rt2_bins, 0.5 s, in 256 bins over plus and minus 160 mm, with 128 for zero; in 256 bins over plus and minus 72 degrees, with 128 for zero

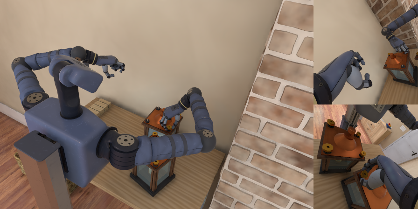R 493 -207 1074, -3 3 -100, -68 73 5, 25, tips 15 27 124, 24 66 125, 6 67 125, -10 41 66, -21 39 60. L 480 116 1282, 33 -34 -88, -62 63 -47, 18, tips 17 -24 106, 17 -70 108, 6 -44 74, -10 -40 66, -21 -39 60. Base. Camera -450 -606 1994, 71 36 -61, 51 -86 7

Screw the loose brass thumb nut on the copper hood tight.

0 128 128 128 129 128 67 231 129 140 125 127 120 126 128 122 126 128 128 127 128 128 128 128 128 128 128 128 128 207 128 128 128 128 128 128 128 128 128 128 128 128 128 128 128 128 128 128
